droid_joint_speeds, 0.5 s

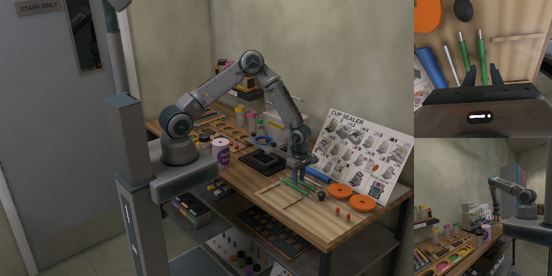R joints 9 57 -33 104 52 35 16, 475 -280 821, 0 0 -100, -100 1 0, 32. Torso joints 589. Base. Camera -618 -1255 1785, 49 75 -46, 82 -57 -7

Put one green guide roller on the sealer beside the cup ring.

[0.02, 0.07, 0.05, -0.03, 0.03, -0.06, -0.03, 0.71, 0.000, 0.000, 0.000, 0.000]
